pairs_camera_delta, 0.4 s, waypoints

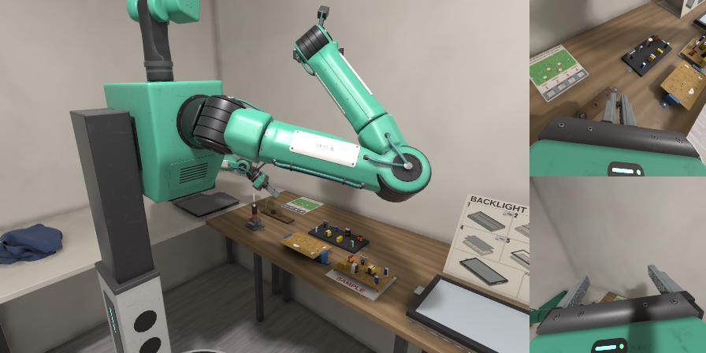R 169 -368 941, 24 -24 94, 97 5 -23, 110. L 54 86 1468, 73 67 12, -14 32 -94, 8. Base. Camera 690, -3 -95 -31

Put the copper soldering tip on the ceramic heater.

R: position x=+0 y=+0 z=+0 | L: position x=-72 y=-32 z=-34 rotation rx=-0.5 ry=-5.1 rz=-1.4 grip=-8 | base forward=+0 left=+0 turn_left=+0.0
